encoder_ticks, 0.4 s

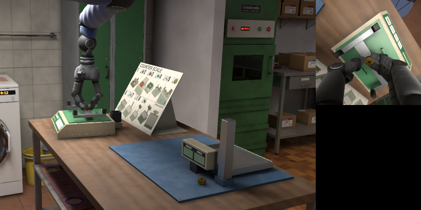R joints 83 9 -101 92 -78 -7 42, 699 127 117, 0 0 -100, -66 75 0, 11, tips 0 -18 176, 15 15 177, -15 16 177. Torso joints 897. Base. Camera 44 -1461 493, 53 82 -21, 85 -53 3
2998,2146,894,3090,1161,1969,2523,11,0,-18,176,15,15,177,-15,16,177,897,0,0,2048

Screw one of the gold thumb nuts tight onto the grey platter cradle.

2962,2154,939,3087,1123,1937,3036,0,0,2,166,15,-2,170,-15,-1,169,900,0,0,2048
